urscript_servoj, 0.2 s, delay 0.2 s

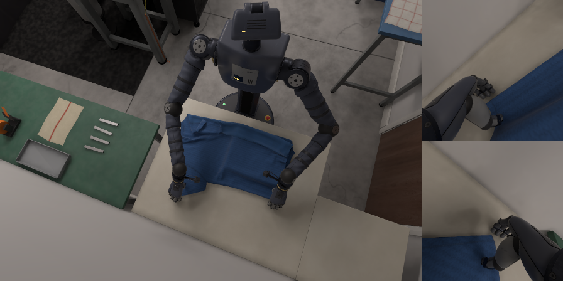R joints 59 16 -66 49 36 -50 39, 727 -146 815, 0 0 -100, 100 1 0, 60, tips 15 9 125, 21 85 125, 4 84 125, -13 85 122, -28 87 109. L joints 27 49 -38 91 36 -55 31, 580 337 815, 1 0 -100, -100 -1 -1, 50, tips 15 -14 124, 21 -80 125, 4 -79 125, -13 -80 121, -28 -82 109. Torso joints 723. Base. Camera 700 133 2196, -22 -16 -96, -35 93 -8
servoj([1.0366, 0.2742, -1.1505, 0.8559, 0.6354, -0.8784, 0.6729]) # right
rq_move(94) # right
set_thumb([0.015, 0.009, 0.125]) # right
set_index([0.021, 0.085, 0.125]) # right
set_middle([0.004, 0.084, 0.125]) # right
set_ring([-0.013, 0.085, 0.122]) # right
set_little([-0.028, 0.087, 0.109]) # right
servoj([0.4778, 0.8548, -0.6562, 1.5903, 0.6300, -0.9571, 0.5472]) # left
rq_move(122) # left
set_thumb([0.015, -0.014, 0.124]) # left
set_index([0.021, -0.080, 0.125]) # left
set_middle([0.004, -0.079, 0.125]) # left
set_ring([-0.013, -0.080, 0.121]) # left
set_little([-0.028, -0.082, 0.109]) # left
set_torso([0.723])
set_base([0.000, 0.000, 0.0000])

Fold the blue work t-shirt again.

servoj([1.0270, 0.2741, -1.1540, 0.8562, 0.6247, -0.8710, 0.6815]) # right
rq_move(118) # right
set_thumb([0.015, 0.013, 0.125]) # right
set_index([0.021, 0.080, 0.125]) # right
set_middle([0.004, 0.079, 0.125]) # right
set_ring([-0.013, 0.080, 0.122]) # right
set_little([-0.028, 0.082, 0.109]) # right
servoj([0.4664, 0.8555, -0.6575, 1.5897, 0.6233, -0.9474, 0.5506]) # left
rq_move(145) # left
set_thumb([0.015, -0.019, 0.124]) # left
set_index([0.021, -0.075, 0.125]) # left
set_middle([0.004, -0.075, 0.125]) # left
set_ring([-0.013, -0.075, 0.121]) # left
set_little([-0.028, -0.077, 0.109]) # left
set_torso([0.722])
set_base([0.000, 0.000, -0.0002])
